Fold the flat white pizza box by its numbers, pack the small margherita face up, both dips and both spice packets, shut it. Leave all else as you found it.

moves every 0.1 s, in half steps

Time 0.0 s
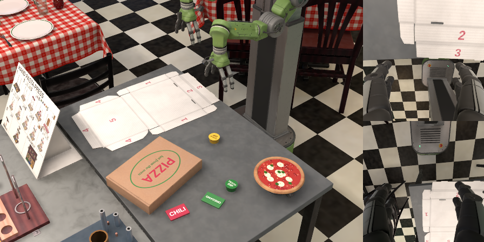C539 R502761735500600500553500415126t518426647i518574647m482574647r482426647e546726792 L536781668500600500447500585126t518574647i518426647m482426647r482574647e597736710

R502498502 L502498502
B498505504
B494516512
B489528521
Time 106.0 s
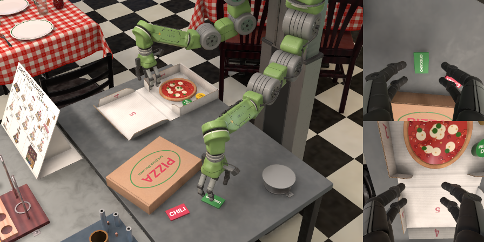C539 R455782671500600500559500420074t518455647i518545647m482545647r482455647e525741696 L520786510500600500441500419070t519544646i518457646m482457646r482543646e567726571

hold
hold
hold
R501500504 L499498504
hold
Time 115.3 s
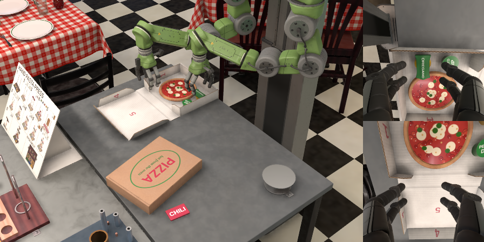C539 R455782670500600500559500420074t518455647i518545647m482545647r482455647e525741696 L513786662500600500420500440071t519544646i518456646m482456646r482544647e584739635

R540496447 L499470381500474500500
R553496425 L500488361500470502500
R561498414 L498500358498468502500
R563500412 L498504358498468502500
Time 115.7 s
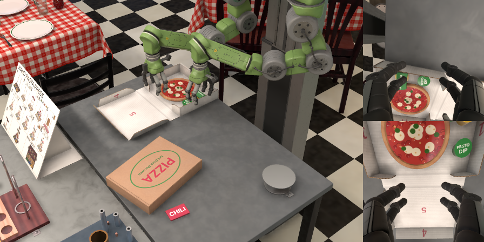C539 R465782656500600500559500420074t518455647i518545647m482545647r482455647e529743693 L513782636499600501434499425071t519544646i518456646m482456646r482544647e588739627

R558498421500502500500 L496504358498468502500
R545498438e512494486 L498504358498468502500
R532500460e509490491 L496502358498468502500
R515500482e505492497 L498504358498468502500
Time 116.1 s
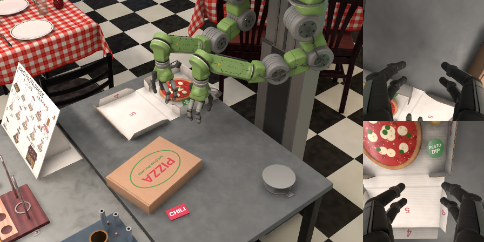C539 R475782643500600501559501419074t518455647i518545647m482545647r482455647e532742690 L512783607498600500453499412071t519544646i518456646m482456646r482544647e587739621

L499504356498468502500
L496504358497468504500
R502498502 L496502358497468504500
L498502358499468504500
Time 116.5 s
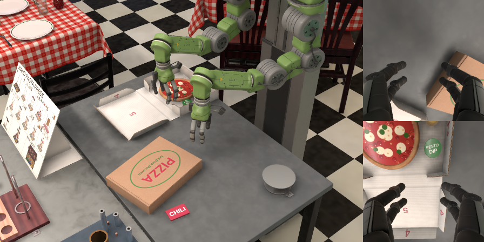C539 R475782643500600501559501419074t518455647i518545647m482545647r482455647e532742690 L511784577497600500474499403071t519544646i518456646m482456646r482544647e581739611

L499502356499468504500
L497502356498468502500
L496502358498468502500
L496502358497468504500
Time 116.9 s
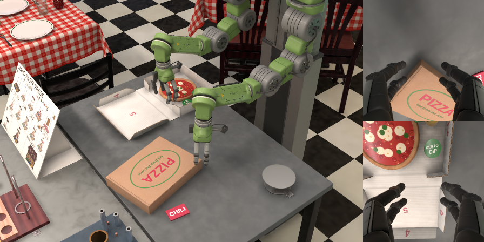C539 R475782643500600500559500419074t518455647i518545647m482545647r482455647e532742690 L511785552496600500493500400071t519544646i518456646m482456646r482544647e573735596

L498502358497468504500
L497500356497468504500
L497500370497470504500
L499498397497476504500
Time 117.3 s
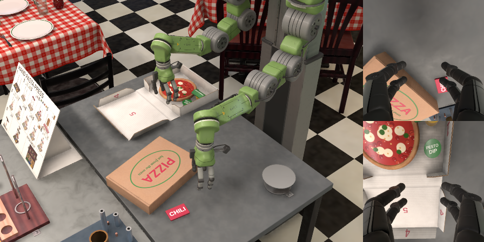C539 R475782643500600500559500419074t518455647i518545647m482545647r482455647e532742690 L510786522494600500516501401071t519544646i518456646m482456646r482544647e566727577

L500498433498486502500
L500496470498494502500
hold
hold
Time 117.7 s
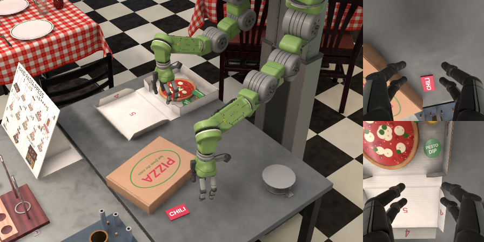C539 R475782642500600501559501419074t518455647i518545647m482545647r482455647e532742690 L510786510493600499525501403071t519544646i518456646m482456646r482544647e564723571

hold
L502500502
hold
R500500502 L499502504
